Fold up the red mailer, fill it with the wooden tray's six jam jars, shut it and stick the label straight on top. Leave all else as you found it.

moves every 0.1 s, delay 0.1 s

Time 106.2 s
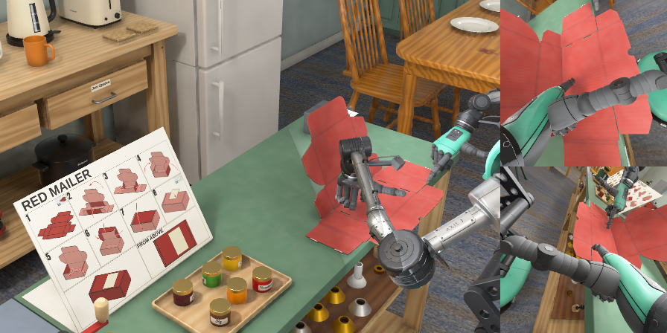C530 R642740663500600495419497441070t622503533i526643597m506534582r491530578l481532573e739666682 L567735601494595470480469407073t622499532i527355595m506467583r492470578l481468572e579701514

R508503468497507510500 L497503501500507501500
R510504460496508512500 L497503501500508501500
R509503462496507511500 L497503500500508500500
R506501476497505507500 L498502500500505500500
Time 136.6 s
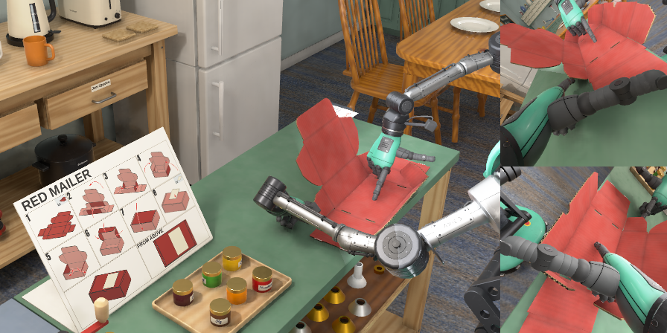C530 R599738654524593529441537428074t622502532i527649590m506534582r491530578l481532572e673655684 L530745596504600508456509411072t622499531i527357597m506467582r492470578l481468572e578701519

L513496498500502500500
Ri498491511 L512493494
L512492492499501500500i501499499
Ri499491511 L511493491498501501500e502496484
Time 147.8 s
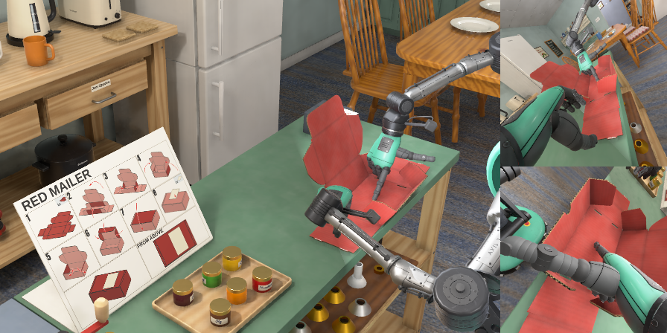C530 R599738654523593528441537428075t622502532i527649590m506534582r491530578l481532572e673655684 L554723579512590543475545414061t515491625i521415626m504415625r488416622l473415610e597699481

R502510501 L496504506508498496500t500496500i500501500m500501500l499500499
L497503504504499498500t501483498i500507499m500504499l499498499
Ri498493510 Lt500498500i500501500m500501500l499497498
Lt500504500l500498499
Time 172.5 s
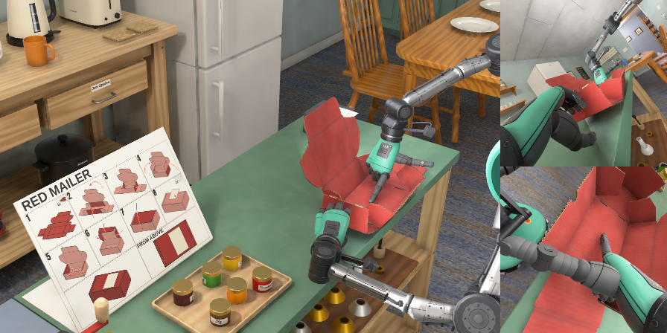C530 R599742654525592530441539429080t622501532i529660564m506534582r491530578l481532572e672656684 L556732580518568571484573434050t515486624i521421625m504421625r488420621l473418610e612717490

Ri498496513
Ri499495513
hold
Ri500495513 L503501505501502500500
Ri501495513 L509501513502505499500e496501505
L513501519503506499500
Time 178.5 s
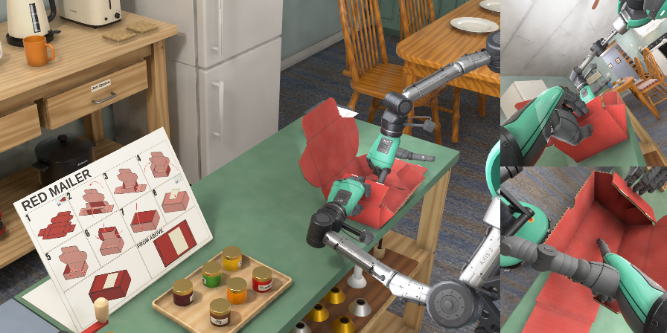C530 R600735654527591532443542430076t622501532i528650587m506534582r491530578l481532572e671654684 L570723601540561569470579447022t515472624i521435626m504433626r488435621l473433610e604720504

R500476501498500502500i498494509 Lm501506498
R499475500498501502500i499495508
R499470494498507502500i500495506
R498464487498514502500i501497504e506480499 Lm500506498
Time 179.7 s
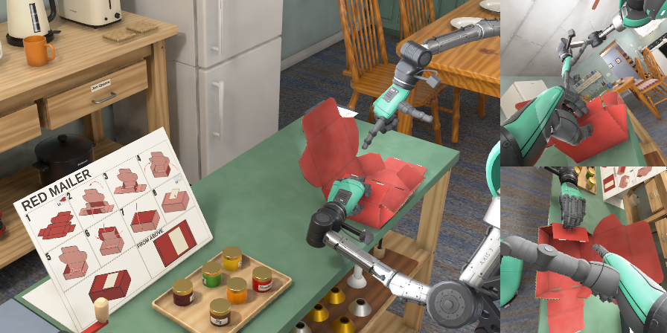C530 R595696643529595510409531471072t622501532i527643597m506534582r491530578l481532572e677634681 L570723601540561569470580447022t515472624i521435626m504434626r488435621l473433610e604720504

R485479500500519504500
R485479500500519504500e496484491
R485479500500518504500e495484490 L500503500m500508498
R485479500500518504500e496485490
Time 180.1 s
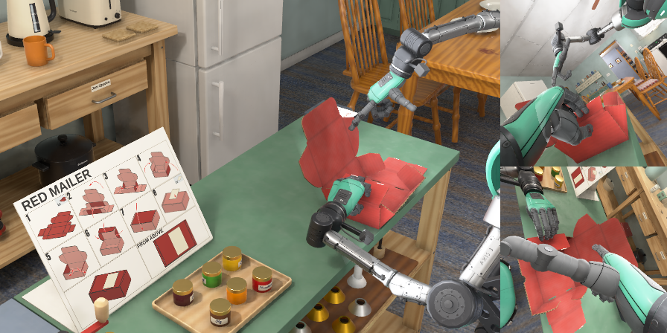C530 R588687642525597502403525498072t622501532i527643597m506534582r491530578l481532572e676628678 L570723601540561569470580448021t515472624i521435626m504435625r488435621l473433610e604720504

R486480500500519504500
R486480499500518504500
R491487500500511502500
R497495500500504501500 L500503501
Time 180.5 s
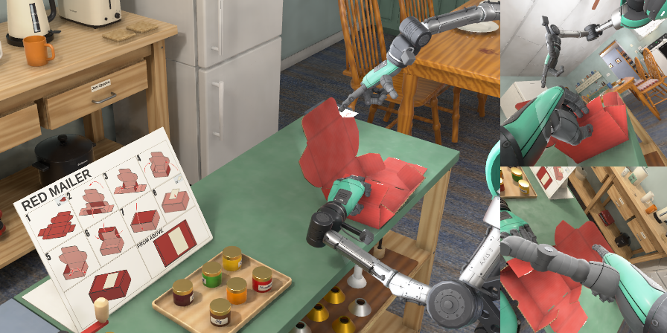C530 R583679641520598496404521521072t622501532i527643597m506534582r491530578l481532572e674623674 L570723601540561569470580447021t515472624i521435626m504436626r488435621l473433610e604720504

hold
Lm501507497
Rt497495513i498488511m499506514r499506515l500502511
Rt483487545i494461527m498544541r497548543l494526535 Lm501506498
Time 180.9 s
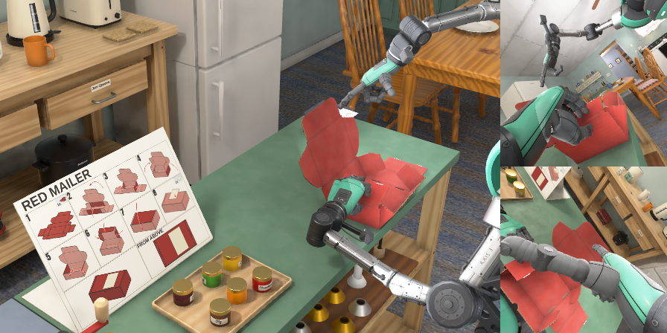C530 R583679642520598496404520521073t622500535i527640600m506535586r491531582l481532575e674623674 L570723601540561569470579447021t515472624i521435626m504437625r488435621l473433610e604720504

R499500500t458483567i495469523m499565540r494572541l489564531 Lm500505498
Rt429488568i497481512r498564522l493563516 Lm500505499
Rt415499547i499493504r500533501l498544495
Ri499495502m500514499r501511498l502514494 Lm500504499
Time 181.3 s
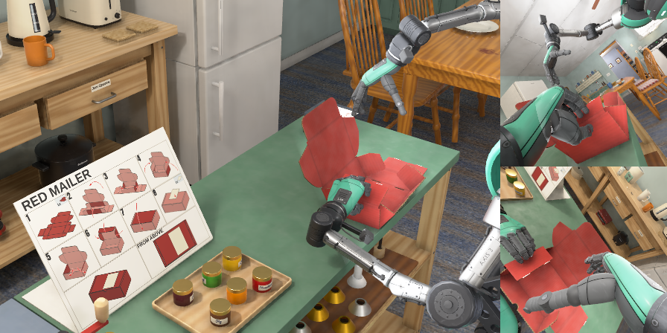C530 R583679641520598496404520521096t537483620i521608623m504599626r487604622l471600605e674623674 L570723601540561569470579447021t515472624i521435626m504436625r488435621l473433610e604720504

Rl501507496
Rt490503501 Lm500504499
Rt493501500
R498500501t495507501i500498501m500497500r500498500l500497502
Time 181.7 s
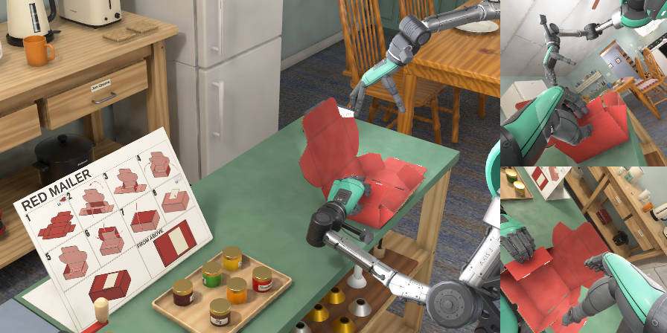C530 R583679641520598496404520521096t517488623i521605624m504606625r487607622l472602603e674623674 L570723601540561569470579447021t515472624i521435626m504436625r488435621l473433610e604720504

R484497506500506500500t497512501i500492501m500492500r500492500l500492504
R468493511500512500500t499516501i500488501m500488500r500489500l500490505 Lm500503499
R460492514500515500500t500513500i500488500m500488500r500489500l500489503e468499479 Lm500503500
R458492515500516500500t500513500i500490500m500488500r500489500l500489502e466500475
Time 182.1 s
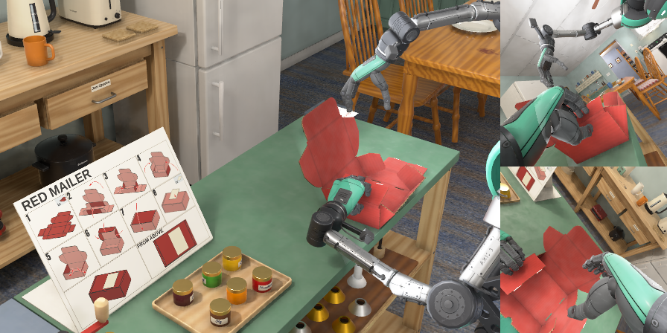C530 R569676646519598492410521537071t515506624i521591626m504592625r487594622l473588609e665623668 L570723601540561569470579447021t515472624i521435626m504435625r488435621l473433610e604720504

R458494516500514500500t500507500i500489500m500488500r500489500
R460498517500512500500t500506500i500499500m500499500l500501500
R464507517500509499500t501515499i500495500m500498500r500495500l500501500
R469514516499506498500t500502500m500496500l500498500
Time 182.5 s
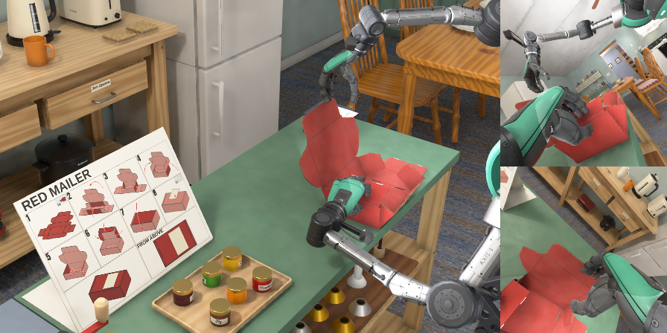C530 R555676651519597488416523550056t515515624i521585626m504587625r487584622l472586609e650629657 L570723601540561569470579447021t515472624i521435626m504435626r488435621l473433610e604720504

R478522512i500496500m500495500r500496500
R487528508500501499500t499495500i501500500m500499500
R495531504t500497500i500499500m500498500
R500530501500500500500t500499500e498508504 Lm501504498
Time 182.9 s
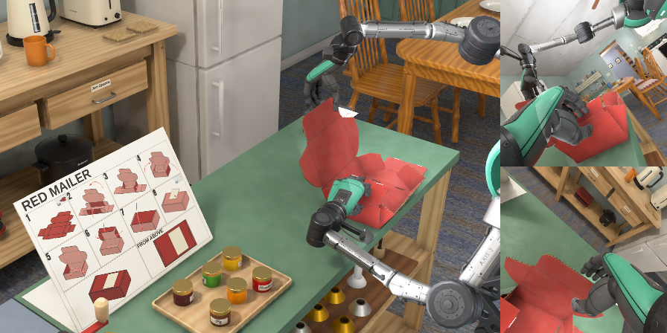C530 R548687655521597486418525552053t515514624i521582626m504582625r487581622l472583609e643638653 L570723601540561569470579447022t515472624i521435626m504435626r488435621l473433610e604720504

R501520500
R500508500500500500500
Lm500505499
hold
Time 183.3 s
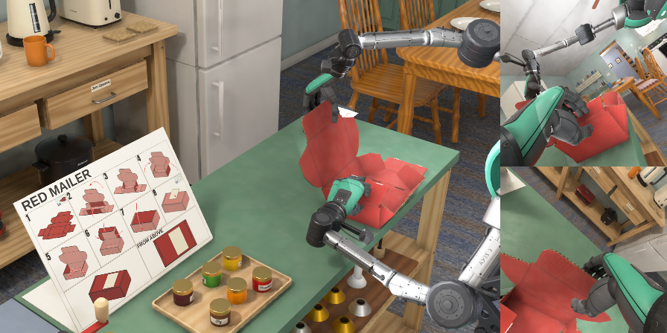C530 R549692655522597486418526552052t515514624i521581626m505581625r487581622l472583609e643639654 L570723601540561569470579447021t515472624i521435626m505435625r488435621l473433610e604721504

R501499500t500502500i500498500m499498500r500497500l500498500
R507497496500500501500t500505500i500495500m499495500r500495500l500495500 L500503500
R515494492501500502500m500495500r500495500l500495500
R519493489502500503500t500504500i500494500m500495500r500494500l500495500
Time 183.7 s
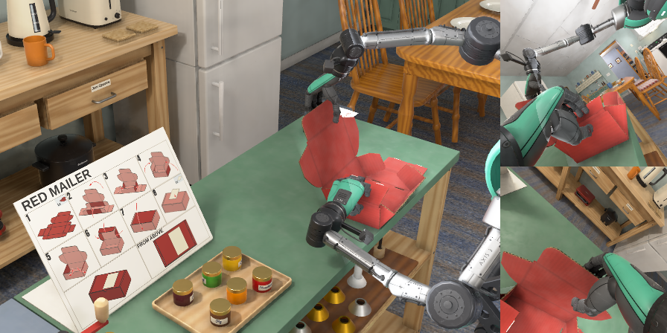C530 R552691653520597487418524552044t515517624i521577626m504576625r487576622l472578609e647635657 L570723601540561569470579447022t515472624i521435626m504435625r488435621l473433610e604720504

R519493489502500503500t500504500i500494500m500495500r500494500l500495500
R518494489502500503500i500494500m500495500r500494500l500495500
R518494489503500504500t500504500i500493500m500495500r500500499l500495500e519481508 Lm500505499
R518495489503500504500t500504500i500493500m500495500l500495500e518482506
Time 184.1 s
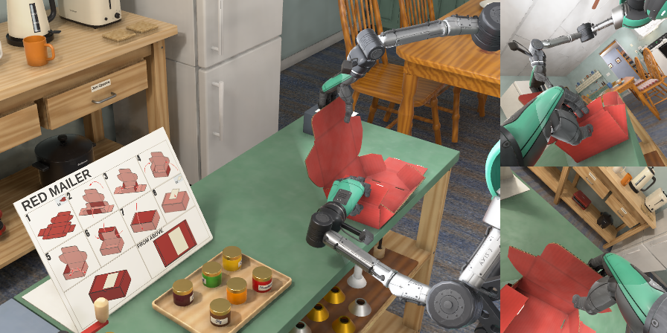C530 R559689648514599491417517553034t515521624i521570626m504570625r487570622l472572609e655628662 L570723601540561569470579447021t515472624i521435626m504436625r488435621l473433610e604720504

R517495489503500504500t500504500i500493499m500495500l500495500e517485505 L501503500
R516497490503500504500t500504500i500493499m500495500r500501500l500495500e515488504
R514496490503500505500t500504500i500494500m500495500l500495500e514488503 Lm500504499
R514496490503500505500t500504500m500495500l500495500e514488502
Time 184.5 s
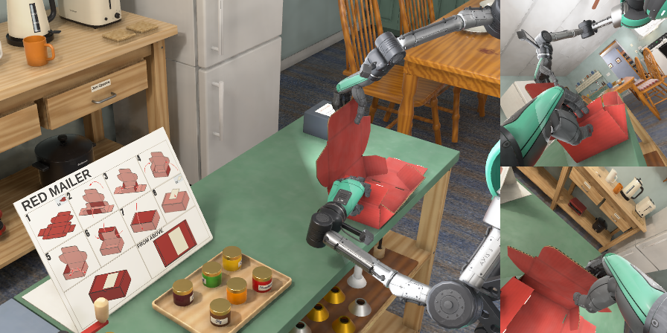C530 R566687644507600496416508553022t515526624i521561625m504564625r487573621l472566609e662622664 L570723601540561569470579447021t515472624i521435626m504435625r488435621l473433610e604720504

R514497491503500505500t500504500i500495500m500495500l501495500e514488501
R513499492504500506500t500504500i500494500m500495500l501495500 Lm500504499
R512499493504500506500t500504500i500493500m500495500l500495500
R509499494503500505500t500504500i500493500m500495500l500495500
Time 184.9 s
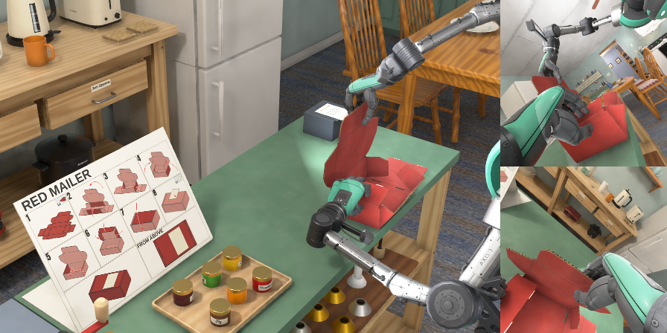C530 R572686640497600502416497554009t516531624i521555626m504557625r487573621l472559609e667617665 L570723601540561569470579447021t515472624i521435626m504435625r488435621l473433610e604721504

R506500496502500503500t499504500m500495500l500495500
Rt499504500m500495500l500495500
R500500500501500501500t500505500m500496500
Rt500505500 L500503501
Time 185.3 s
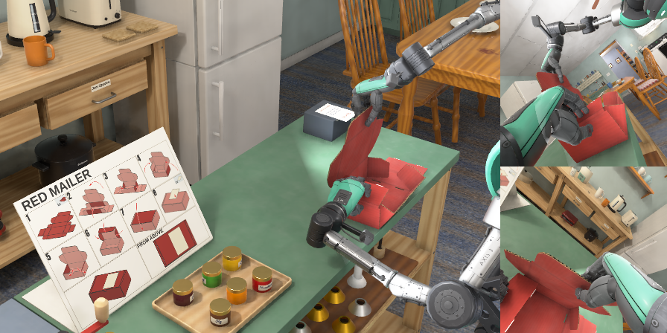C530 R573686640494600503416494554001t515535625i521552626m504552626r487573621l472554609e669616665 L570723601540561569470579447021t515472624i521435626m504435625r488435621l473433610e604721504

Rt500503499i500495498m500499499l500496500 Lm500504498
Rt501510496i500491497m500497498r500499500l500496500
R500500500t502517493i499487495m501495497r500498500
Rt502519492m501495497 L500503500
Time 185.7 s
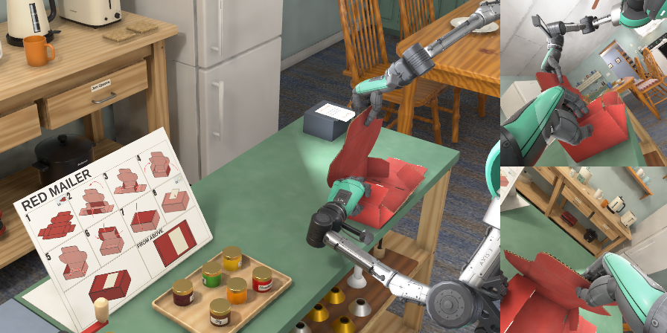C530 R573686640494600504416493554000t515537624i522550626m504551625r487572621l472550609e669616665 L570723601540561569470579447021t515472624i521435626m504435625r488435621l473433610e604721504

Rt502519493i498487495m501494498r500498500
Rm500495498r500498500l501498499
R499499502 L499503502m500504500 B499500501
R498499504r500498500 L497503504499501500500 B497500502
R497500506500501500500 L495503506 B494500503
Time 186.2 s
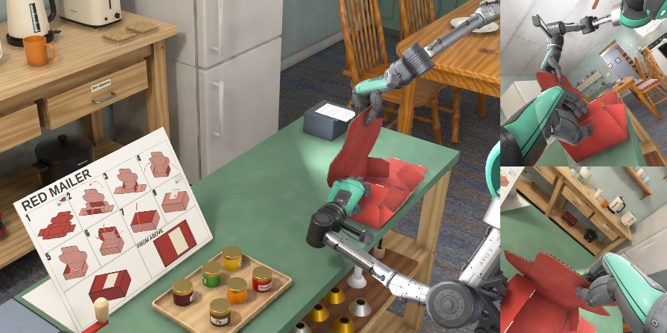C530 R573686640494600503416493553000t515537624i521549625m504550625r487569621l472549609e669616665 L570723601540561569469579447022t515472624i521435626m504435625r488435621l473433610e604721505

R495500508 L494502509 B491500504
R494499510500501500500r500498500l501500500 L492502511499501500500 B489499505
R494499511500501500500 L491502513m501505499 B487499506
R493500513500502500500 L491503514499501500500 B486499507
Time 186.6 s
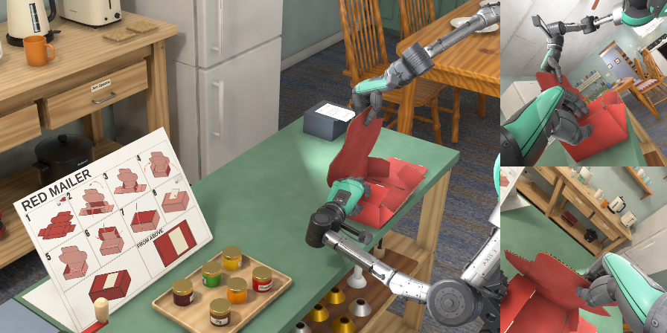C530 R573686640494600503416494553000t515537624i521549625m504550625r487567621l473549609e670618663 L570723601540561568470579447022t515472624i521435626m504435626r488435621l473433610e605720506

R492500514 L490503514499501500500 B485500508
R492499514500501500500r500498500e497502500 L490503515499501500500m500505498 B485500508
R492500514500502500500 L490503515499501501500 B485499508
R492500513 L490503514499502501500 B485499508
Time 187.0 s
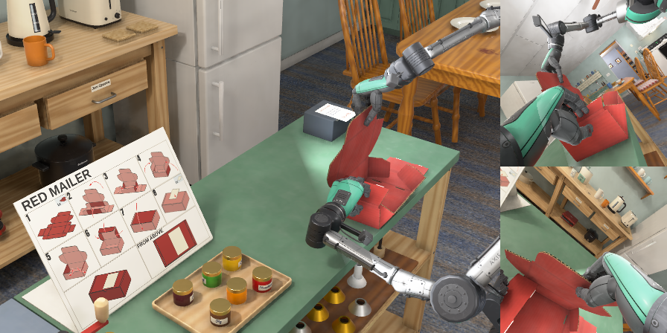C530 R573686640495600503416494553000t515537624i521549625m504550625r487565621l473549609e672619659 L570723601540561569470579447022t515472624i521435626m504435625r488435621l473433610e607718508

R492500513500501501500 L491503514 B486499507
R493500511500501501500r500498500 L492503512 B488500506
R494500509 L493503509499501500500 B490500506
R495500507500501500500 L495503507m500505499 B492500504
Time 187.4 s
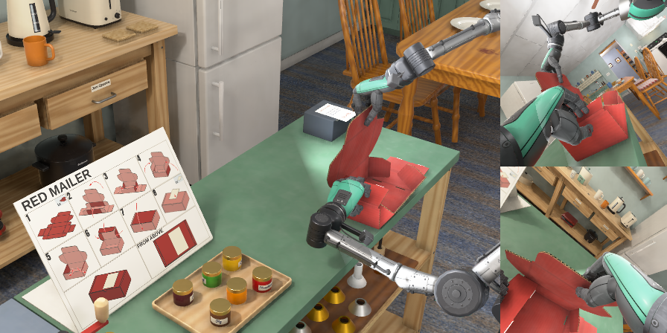C530 R573686640494600503416493553000t515537624i521549625m504550625r487563621l473549609e674621657 L570723601540561569469579447022t515472624i521435626m504435625r488435621l473433610e608717510

R496501505 L497503505 B494499503
Ri499488495r500499500 L498502504
L499503502
R499500500 Lm501505499
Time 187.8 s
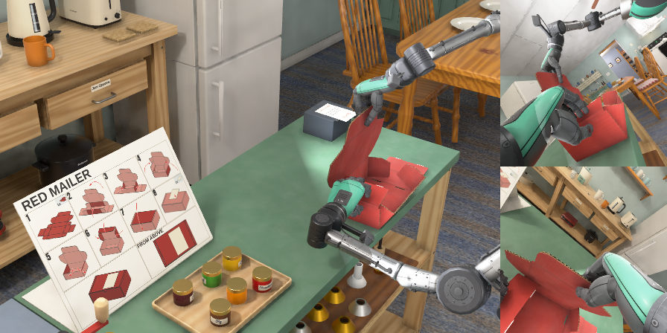C530 R573686640494600503416493553000t515537624i522549625m504550625r487562621l473549609e674621656 L570723601540561569469579447021t515472624i521435626m504436625r488435621l473433610e609716511

hold
Rm500496498r500499500
hold
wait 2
R500501500t503520492r500499500
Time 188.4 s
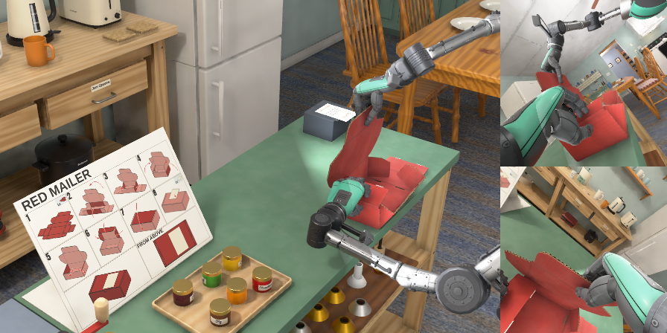C530 R573686640494600503416493553000t515537624i522549625m504550625r487561621l473549609e674621656 L570723601540561569469579447021t515472624i521435626m504435625r488435621l473433610e609716511

R500502500 Lm500505498
hold
R499502500
R499503500r500499500 L500503500
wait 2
R499502499 Lt500501500i500499500m500503499r500499500l499499500
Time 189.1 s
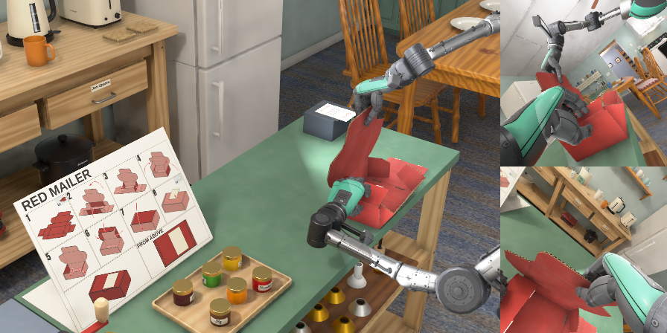C530 R573686640494600503416493553000t515537624i522549625m504550625r487560621l473549609e674622657 L570723601539561569469579447021t515472624i521435626m504435625r488435621l473433610e609716511

L500503500497498501500t500506500i500494499m500497499r500493500l499493500
L501503499494494502500t500512500i500488499m500493499r500489500l500489500
Rr500499500l501499499 L502503499492492503500t500516500i500484500m500485500r500488500l500485500
L503502499492491503500t500517500i500483500m500479500r500486501l500483499
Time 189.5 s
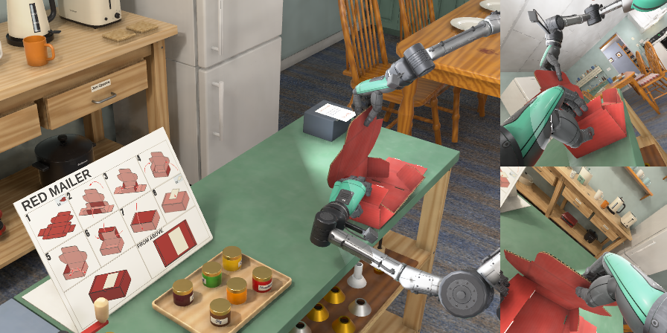C530 R573686640494600503416493553000t515537624i522549625m504550625r487559621l473549609e674622656 L570724601533567567471574440042t515482624i521424625m504427624r488424622l473422610e611717506

L503501499492491503500t500518500i500483500m500472499r500484501l500484497
L502501499493491504500t500518500i500486500m500474499r500481500l500486496
L503502498492490504500t500517499i500483499m500477498r500480499l500486494
L504502497491488502500t500513498i500485498m500490500r500487499l499490495
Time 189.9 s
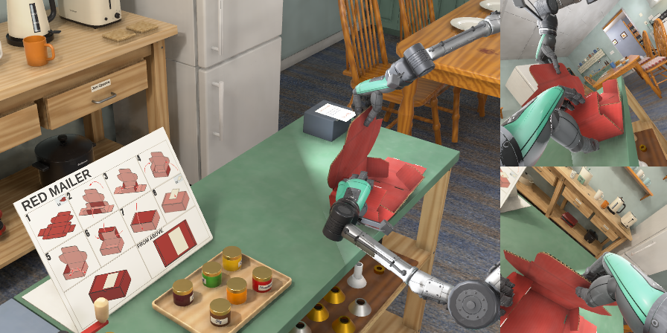C530 R573686640494600503416493553000t515537624i522549625m504550625r487559621l473549609e674622656 L571725600521576562477565428092t515505624i521402625m504394623r488401622l472401605e614717499

R500503499 L504502497491488502500i500489498m500499502r500492499
L504502497491488502500i500494498l500498499
R500502500 L503502497491488502500i500498499r500498500
L503502496491488502500
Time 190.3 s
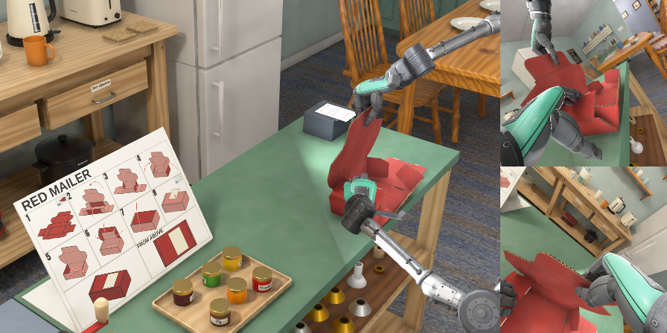C530 R573686640493600503416493553000t515537624i522549625m504550625r487559621l473549609e674622657 L572726598506585553492553416096t515512623i521390622m505389624r488393621l472396603e616716490

L504503497491487502500i500502500m499505501
R499503500 L505503498492487500500i500505501m499507501
L505503498493487499500i499507503m499509502
L504504498492487499500i499509503m499510502
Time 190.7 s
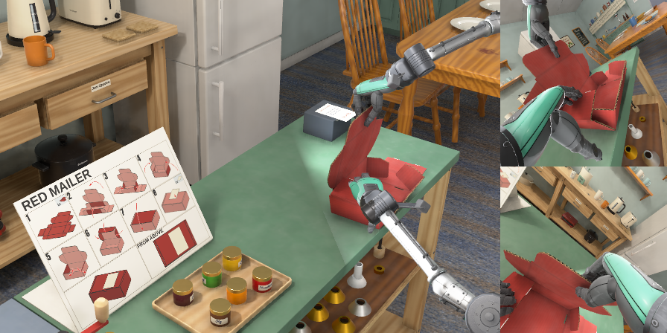C530 R573686640493600503416493553000t515537624i522549625m504550625r487559621l473549609e674622657 L574725597498589546506546412096t515513622i521391622m504388624r488393622l472396602e617713484

L504504499492487499500i499511503m499511502
L504505499492487499500i499513503m500511502
L504506499491487499500i499513504m500511502
L504506498491487498500i499514504m500511502
